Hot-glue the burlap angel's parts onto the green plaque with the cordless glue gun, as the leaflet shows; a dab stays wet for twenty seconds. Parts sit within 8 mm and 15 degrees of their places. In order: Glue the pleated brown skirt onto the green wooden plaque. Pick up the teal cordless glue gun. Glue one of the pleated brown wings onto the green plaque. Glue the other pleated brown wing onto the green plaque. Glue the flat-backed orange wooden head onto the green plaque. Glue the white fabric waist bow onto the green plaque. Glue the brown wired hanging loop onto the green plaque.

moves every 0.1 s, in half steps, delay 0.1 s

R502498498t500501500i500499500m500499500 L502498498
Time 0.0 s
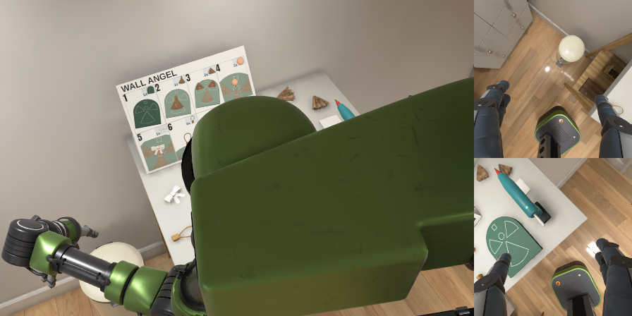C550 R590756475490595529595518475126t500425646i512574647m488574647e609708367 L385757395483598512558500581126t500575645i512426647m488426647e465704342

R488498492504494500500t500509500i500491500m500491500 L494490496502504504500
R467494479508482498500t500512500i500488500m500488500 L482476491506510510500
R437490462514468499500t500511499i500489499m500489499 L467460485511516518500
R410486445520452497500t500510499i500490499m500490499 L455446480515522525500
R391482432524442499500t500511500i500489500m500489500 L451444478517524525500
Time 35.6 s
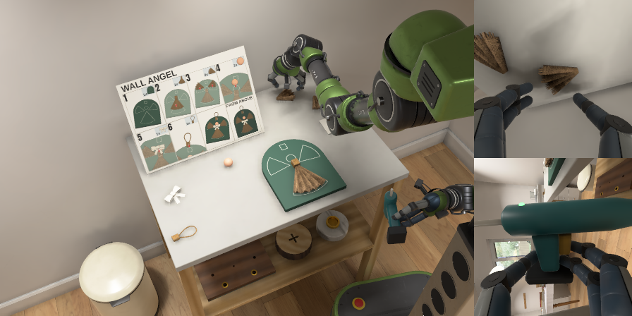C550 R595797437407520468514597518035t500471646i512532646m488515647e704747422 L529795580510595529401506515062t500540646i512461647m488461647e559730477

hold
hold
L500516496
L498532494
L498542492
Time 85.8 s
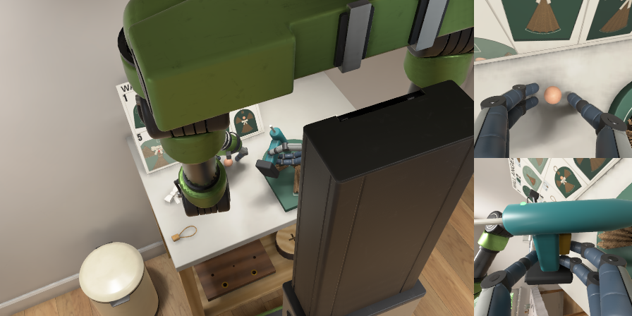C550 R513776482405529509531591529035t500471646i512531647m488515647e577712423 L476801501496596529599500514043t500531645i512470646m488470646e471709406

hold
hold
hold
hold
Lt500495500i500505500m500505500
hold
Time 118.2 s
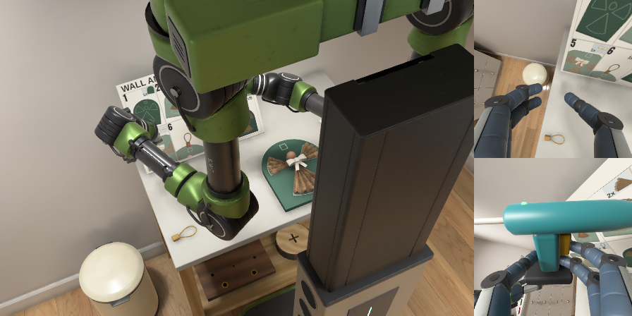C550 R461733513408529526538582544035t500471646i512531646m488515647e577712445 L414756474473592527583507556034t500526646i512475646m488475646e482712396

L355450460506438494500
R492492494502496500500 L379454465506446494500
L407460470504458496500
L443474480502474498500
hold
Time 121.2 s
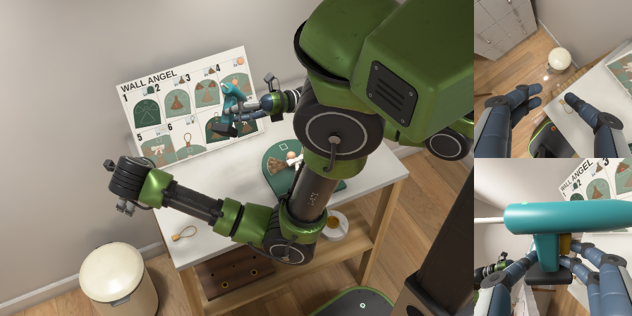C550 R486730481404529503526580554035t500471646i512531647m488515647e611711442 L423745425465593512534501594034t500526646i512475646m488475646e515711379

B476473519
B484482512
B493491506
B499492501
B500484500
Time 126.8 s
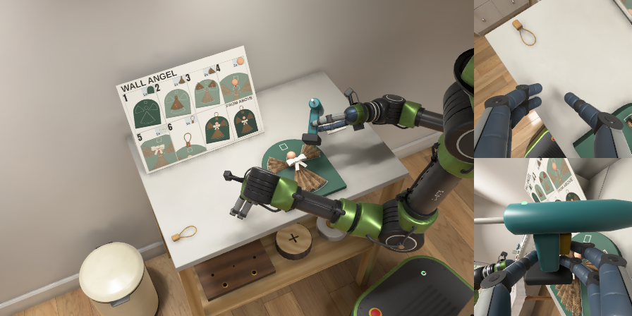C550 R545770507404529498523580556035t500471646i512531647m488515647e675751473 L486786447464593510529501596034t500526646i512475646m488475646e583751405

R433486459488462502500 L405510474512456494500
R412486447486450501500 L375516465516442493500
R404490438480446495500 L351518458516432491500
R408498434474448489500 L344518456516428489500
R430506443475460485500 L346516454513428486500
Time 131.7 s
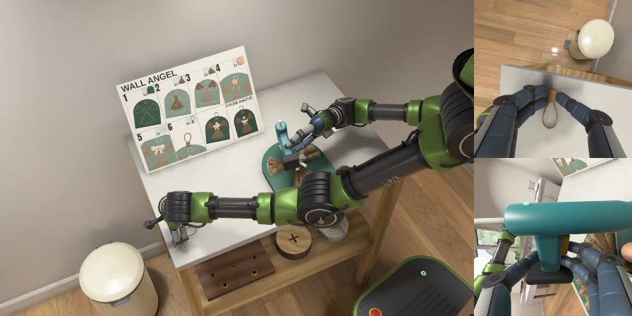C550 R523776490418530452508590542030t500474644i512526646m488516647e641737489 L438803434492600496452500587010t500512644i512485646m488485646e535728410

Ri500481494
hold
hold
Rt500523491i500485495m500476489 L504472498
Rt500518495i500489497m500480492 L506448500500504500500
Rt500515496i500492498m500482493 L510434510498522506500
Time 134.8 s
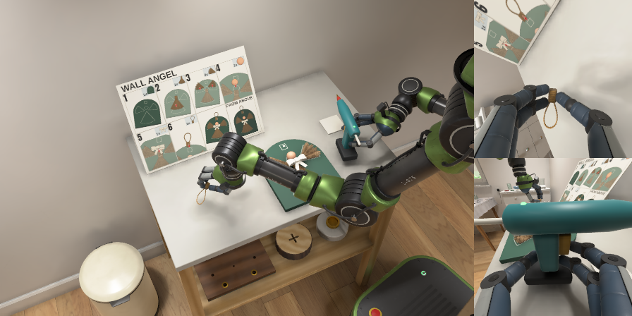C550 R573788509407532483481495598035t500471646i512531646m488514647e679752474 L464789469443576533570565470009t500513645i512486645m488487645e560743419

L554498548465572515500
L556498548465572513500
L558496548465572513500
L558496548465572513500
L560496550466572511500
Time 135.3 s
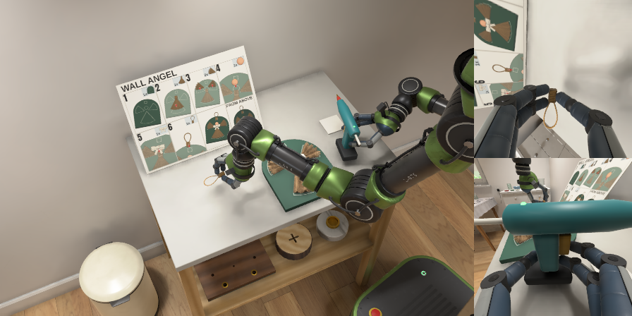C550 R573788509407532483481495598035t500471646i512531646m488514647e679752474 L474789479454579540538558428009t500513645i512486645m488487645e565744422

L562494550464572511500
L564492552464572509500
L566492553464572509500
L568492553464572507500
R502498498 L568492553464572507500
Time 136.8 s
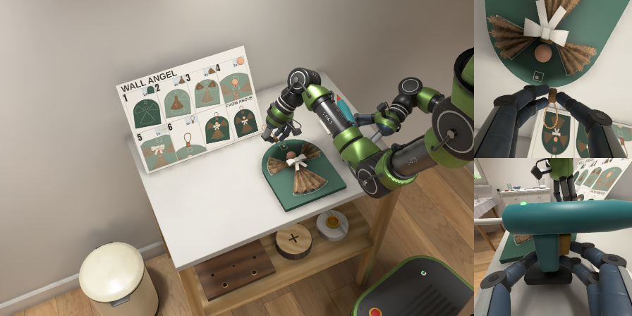C550 R573788509407532483481495598035t500471646i512531646m488514647e679752474 L516786511491599512415499447009t500513645i512486645m488487645e577743437

L535510521490528500500
hold
L508502502
hold
hold
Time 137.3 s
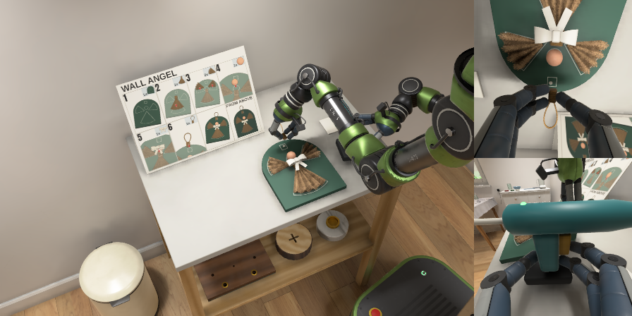C550 R573788509407532483481495598035t500471646i512531646m488514647e679752474 L522788514493600507408496462009t500513645i512486645m488487645e579742440

hold
hold
hold
L500498498
R500498498 L498498498
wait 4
R500510500500496502500 L502512498494500496500
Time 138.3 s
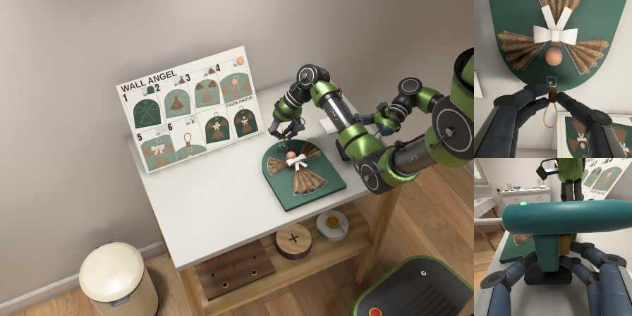C550 R573788509407532483481495598035t500471646i512531646m488514647e679752474 L521788514493600507408497461009t500513645i512486645m488487645e579742440

R500522500498492502500 L502526500488500492500
R498530502498490502500 L500536500484500489500
R498526502498490502500 L500538502482500489500
R500518500 L500534500484500491500
L502530500486500491500
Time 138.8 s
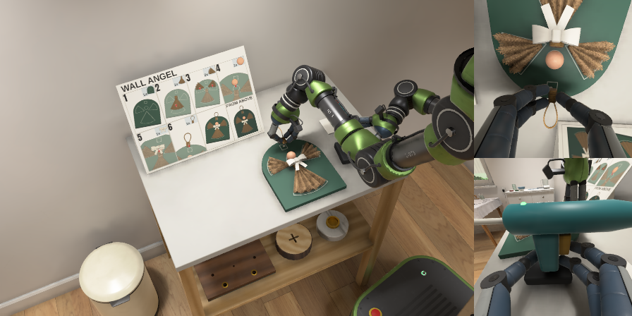C550 R572792510407530478476496597035t500471646i512531646m488514647e677751477 L521794515499600499408498462009t500513645i512486645m488487645e577740443

L502526498488502494500
L502522498490502494500
L500514498t500494498i500504499
hold
hold
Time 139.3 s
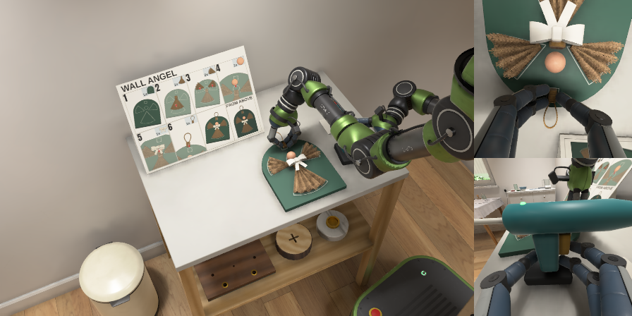C550 R572793509407530477475496597035t500470646i512531646m488514647e676751478 L521799514503600492407500463009t500512645i512486645m488487645e574737448

hold
hold
Rt500505499i500496500m500495498 Lt500497499i500502499m500503499
Rt500499500i500499500m500499500 Lt500501500i500500501m500501500
Rt500499500i500501500m500502500 Lt500502500i500498500m500498500
Rt500498500i500502500m500503500 Lt500503500i500497500m500497500
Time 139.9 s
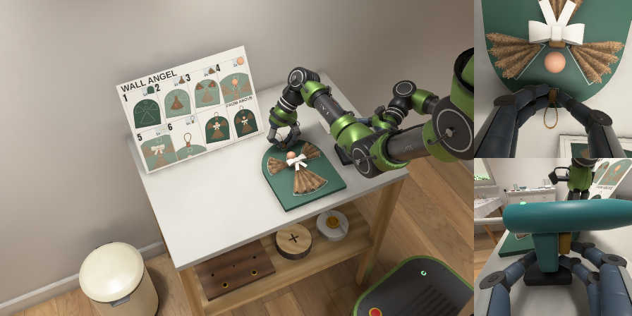C550 R572793509407530477475496597038t500468646i512532647m488514647e676751478 L521799514503600491407500463011t500514645i512485646m488486646e574736448

Rt500497500i500503500m500504500 Lt500503500i500496500m500496500
Rt500495500i500505500m500509500 Li500497500
Rt500497500i500504500m500516500 Lt500504500i500499500
Rt500501500i500501500 Lt500504500i500499500
Ri500497500 Lm500498501
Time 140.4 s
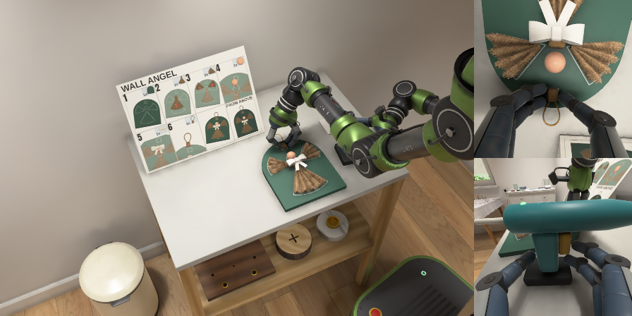C550 R573793509407530477475496597051t500464646i512537647m488527647e676751478 L521799514503600491407500463019t500518645i512482646m488482646e574736448

Ri500495500 Li500499501
hold
hold
hold
R516492503t500492500i500508500m500508500 L502482500
R532484505i500510500 L502462498
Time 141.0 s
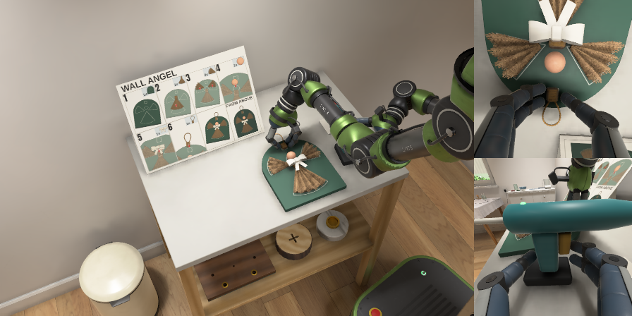C550 R573793510407530477475496597050t500466646i512533647m488533647e676751478 L521799514503600491407500463023t500520645i512481647m488481647e574736448

R552476510 L506436492502498504500
R564470512i500503500 L515418483504498512500
R571464515500506494500 L532406459507498524500
R576460513501514484500 L548398436511500534500
R574450507501526468500 L557396418513506537500
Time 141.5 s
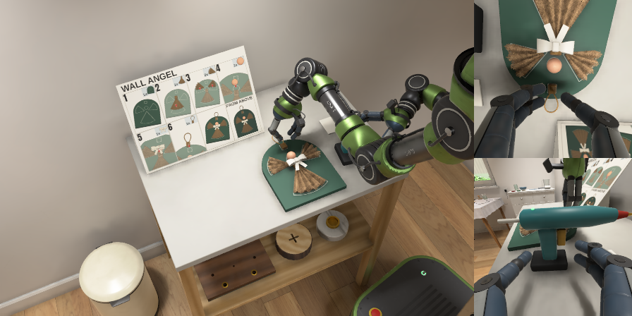C550 R583788512408531478476496597065t500458646i512542647m488540647e680752474 L524786512496600494408494462023t500520645i512481647m488481647e577739445

R572442499500538456500 L559396412513512533500
R574434493496548450500 L551410420509514524500
R574428491492552454500 L540430435505512516500
R568434491489546462500 L526456459
R554444494489538472500 L513478478500504504500
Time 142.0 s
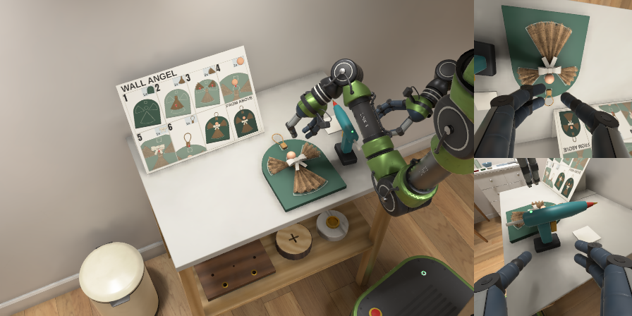C550 R598777513418557501503501600065t500458646i512542647m488540647e691752460 L533768497477597502408479467023t500520645i512481647m488481647e588748427

R536464495
R518480499496512492500
R508492498
hold
hold
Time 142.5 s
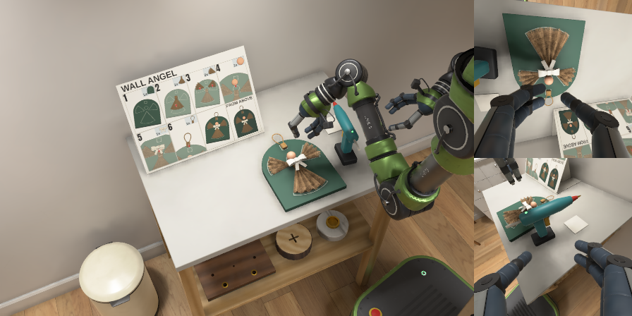C550 R603772512425565509516505599065t500458646i512542647m488540647e695751453 L534766496476597502408478468023t500520645i512481647m488481647e589749424

hold
hold
hold
hold
hold
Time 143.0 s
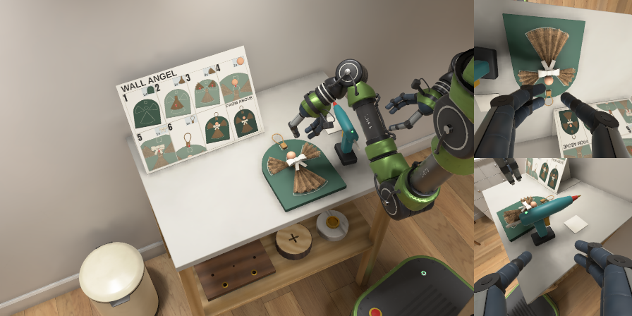C550 R604772512425565509516505599065t500458646i512542647m488540647e695751453 L534766496476597502408478468023t500520645i512481647m488481647e589749424

hold
hold
hold
hold
hold
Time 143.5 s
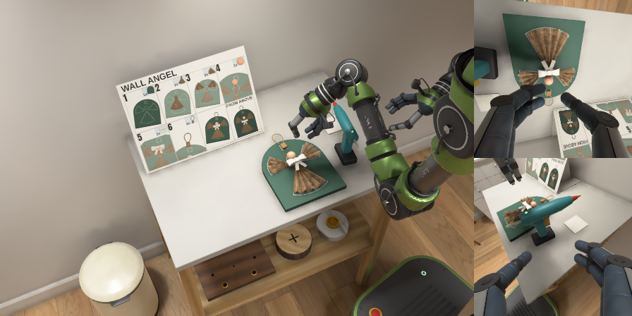C550 R604772512425565509516505599065t500458646i512542647m488540647e695751453 L534766496476597502408478468023t500520645i512481647m488481647e589749424

hold
hold
hold
hold
hold
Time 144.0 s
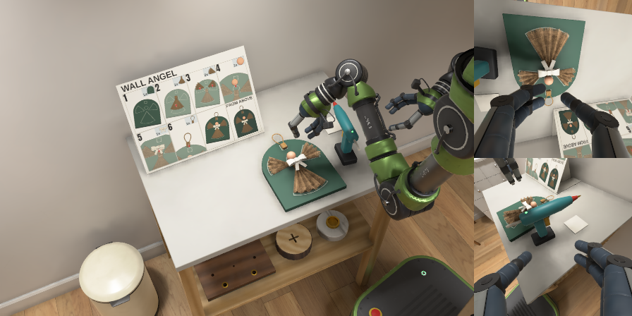C550 R604772512425565509516505599065t500458646i512542647m488540647e695751453 L534766496476597502408478468023t500520645i512481647m488481647e589749424

hold
hold
hold
hold
hold
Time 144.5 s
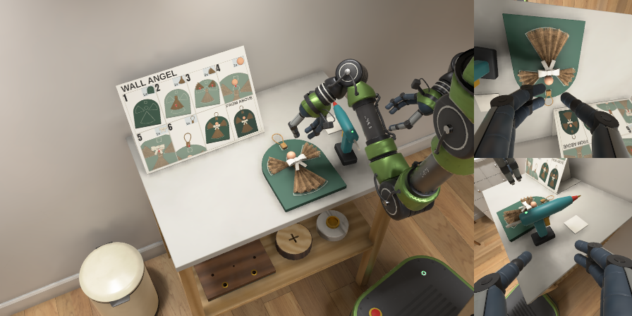C550 R604772512425565509516505599065t500458646i512542647m488540647e695751453 L534766496476597502408478468023t500520645i512481647m488481647e589749424

hold
hold
hold
hold
hold
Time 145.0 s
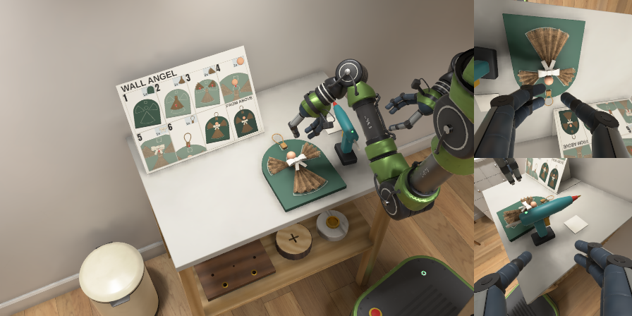C550 R604772512425565509516505599065t500458646i512542647m488540647e695751453 L534766496476597502408478468023t500520645i512481647m488481647e589749424

hold
hold
hold
hold
hold
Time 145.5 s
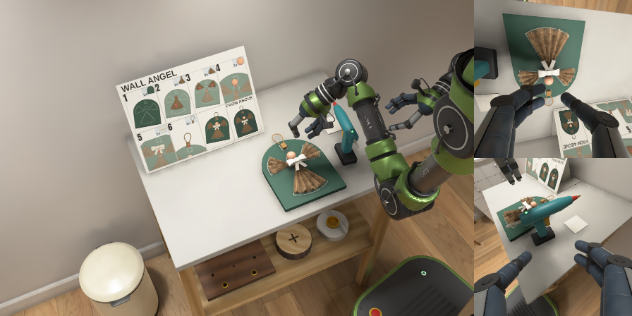C550 R604772512425565509516505599065t500458646i512542647m488540647e695751453 L534766496476597502408478468023t500520645i512481647m488481647e589749424

hold
hold
hold
hold
hold
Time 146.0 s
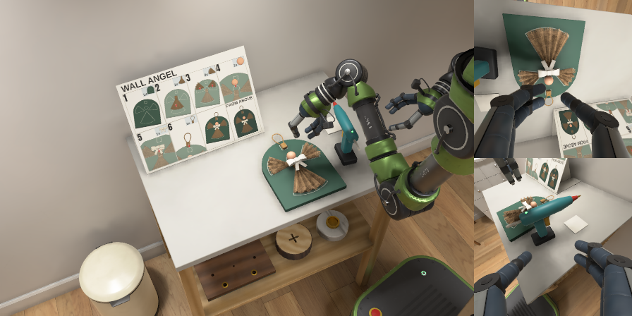C550 R604772512425565509516505599065t500458646i512542647m488540647e695751453 L534766496476597502408478468023t500520645i512481647m488481647e589749424

hold
hold
hold
hold
hold
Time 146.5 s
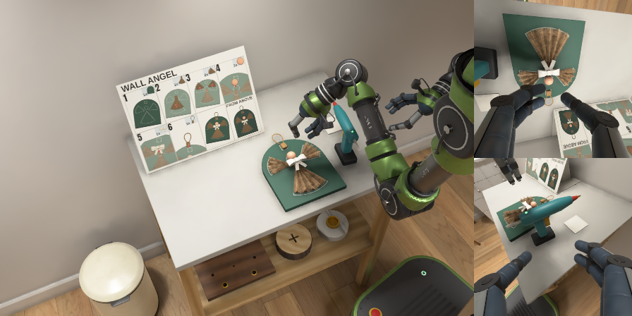C550 R604772512425565509516505599065t500458646i512542647m488540647e695751453 L534766496476597502408478468023t500520645i512481647m488481647e589749424

hold
hold
hold
hold
hold
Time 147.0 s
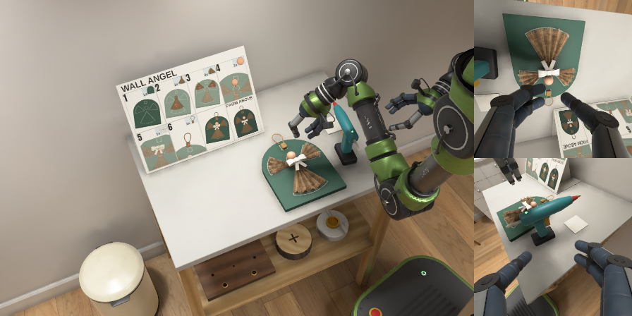C550 R604772512425565509516505599065t500458646i512542647m488540647e695751453 L534766496476597502408478468023t500520645i512481647m488481647e589749424

hold
hold
hold
hold
hold
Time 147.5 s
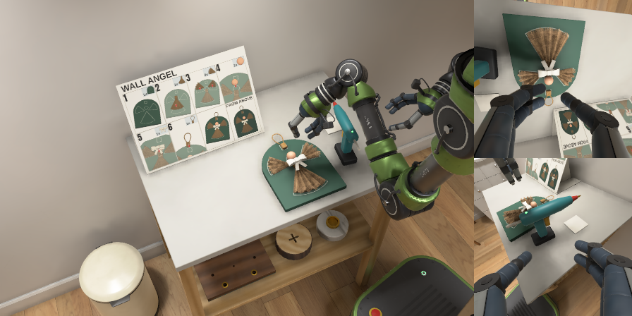C550 R604772512425565509516505599065t500458646i512542647m488540647e695751453 L534766496476597502408478468023t500520645i512481647m488481647e589749424

hold
hold
hold
hold
hold
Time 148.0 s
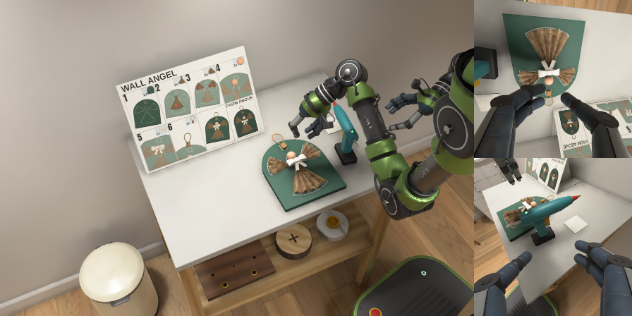C550 R604772512425565509516505599065t500458646i512542647m488540647e695751453 L534766496476597502408478468023t500520645i512481647m488481647e589749424

hold
hold
hold
hold
hold
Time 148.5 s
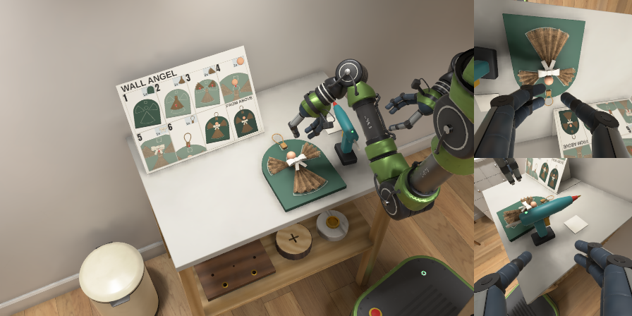C550 R604772512425565509516505599065t500458646i512542647m488540647e695751453 L534766496476597502408478468023t500520645i512481647m488481647e589749424

hold
hold
hold
hold
hold
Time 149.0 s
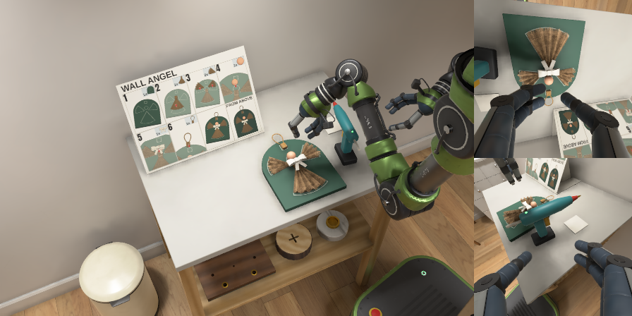C550 R604772512425565509516505599065t500458646i512542647m488540647e695751453 L534766496476597502408478468023t500520645i512481647m488481647e589749424

hold
hold
hold
hold
hold
